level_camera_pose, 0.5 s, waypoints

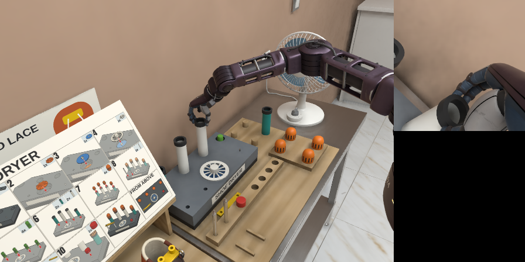R -33 574 882, 1 100 2, -84 0 55, 34, tips 12 16 104, 20 63 105, 4 62 105, -9 36 47, -19 35 43. Base. Camera 794, -4 57 82, 100 8 0
R492644471501600502416500555034t500500500i500500500m500500500r500500500l500500500 B500500500

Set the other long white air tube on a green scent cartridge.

R492646471501600502416500555020t501504500i500497500m500497500l501499500
